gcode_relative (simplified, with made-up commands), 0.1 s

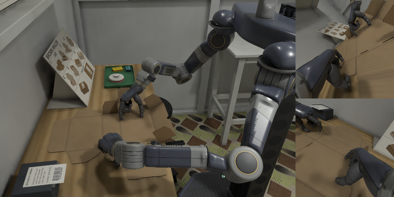R 516 -64 16, -3 35 -94, 100 9 1, 50, tips 18 1 124, 16 89 125, 6 44 73, -10 40 65, -22 39 58. L 610 156 15, 23 -32 -92, -25 89 -37, 36, tips 15 -12 112, 15 -81 113, 7 -44 74, -10 -40 66, -21 -39 60. Base. Camera 595 849 678, -14 -84 -53, -99 16 0

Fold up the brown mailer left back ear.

T1 G91 G1 X0.0 Y0.0 Z0.0 A0.0 B0.0 C0.0 S48.0
T2 G91 G1 X0.0 Y-0.9 Z5.1 A0.0 B0.0 C-0.2 S35.7
